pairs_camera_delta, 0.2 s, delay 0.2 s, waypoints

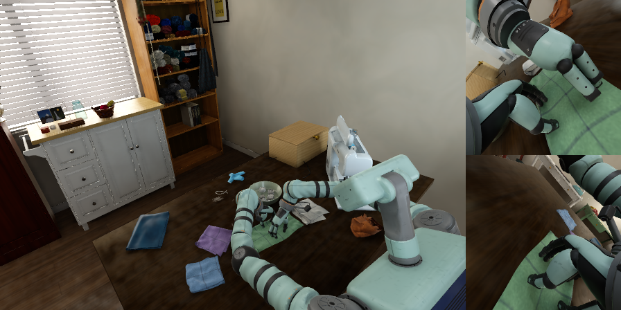R 202 336 1100, 10 88 47, -83 34 -45, 38, tips 13 14 104, 18 64 106, 3 65 105. L 157 309 1159, 7 89 46, -83 31 -46, 38, tips 13 -14 104, 17 -64 105, 3 -65 105. Base. Camera 845, -8 -88 -47

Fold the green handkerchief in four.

R: position x=+0 y=+4 z=+2 grip=+1 thumb thumb_x=+0 thumb_y=+0 thumb_z=+0 index index_x=+0 index_y=+0 index_z=+0 middle middle_x=+0 middle_y=+0 middle_z=+0 | L: position x=+0 y=+2 z=+1 grip=+1 thumb thumb_x=+0 thumb_y=+0 thumb_z=+0 index index_x=+0 index_y=+0 index_z=+0 middle middle_x=+0 middle_y=+0 middle_z=+0 | base forward=+0 left=+0 turn_left=+0.0
